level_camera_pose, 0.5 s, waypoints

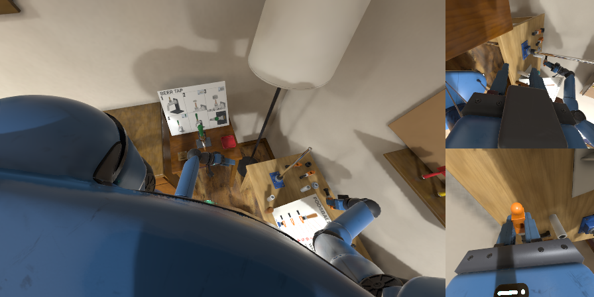R 622 894 145, 0 96 26, -100 1 -2, 23. L 43 800 346, 83 56 6, 56 -81 -18, 46. Base. Camera 980, 0 87 49, 100 0 0
R656724286500596526400501498023 L511700337583556506556419482046 B500500500

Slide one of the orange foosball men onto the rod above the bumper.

R632685299501596528402507479000 L542705333597510520511401497046
